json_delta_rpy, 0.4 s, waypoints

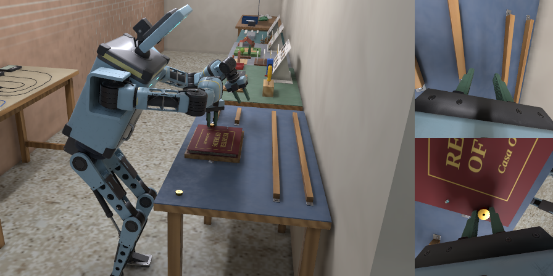R 421 142 56, 1 -2 -100, -85 -53 0, 25. L 563 360 129, 45 10 -89, 88 -24 42, 44. Base. Camera 640 -1756 778, -11 92 -39, 99 14 4

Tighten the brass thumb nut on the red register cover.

{"right": {"position": {"x": -0.7, "y": -0.1, "z": 0.2}, "rotation": {"roll": 1.4, "pitch": -0.3, "yaw": -40.6}, "grip": 0.00}, "left": {"position": {"x": 0.0, "y": -0.2, "z": 1.0}, "rotation": {"roll": -0.1, "pitch": -0.2, "yaw": 0.1}}, "base": {"forward": 0.3, "left": -0.1, "turn_left": 0.0}}
